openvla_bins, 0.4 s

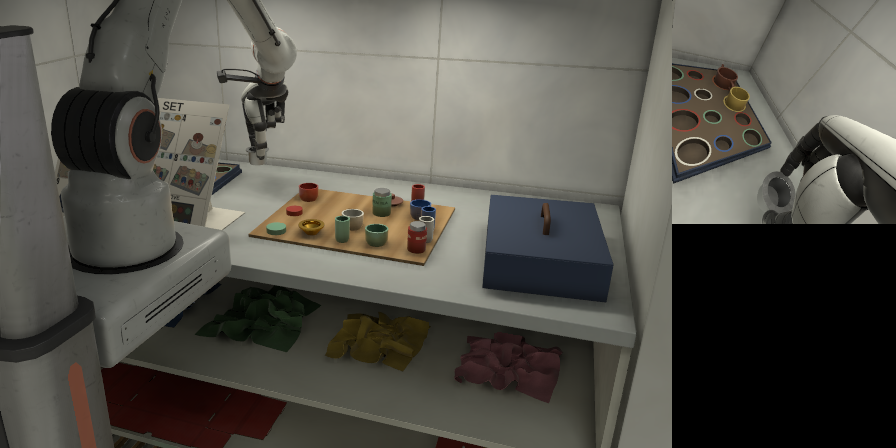R -195 -192 1607, -1 91 42, -29 -40 87, 32, tips 21 30 176, 21 104 178, 9 62 96, -14 58 85, -31 57 77. Base. Camera 580, 0 -92 -40

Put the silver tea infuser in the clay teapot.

61 114 159 128 128 128 32 128 128 128 128 128 128 128 128 128 128 128 128 128 128 128 128 128 128
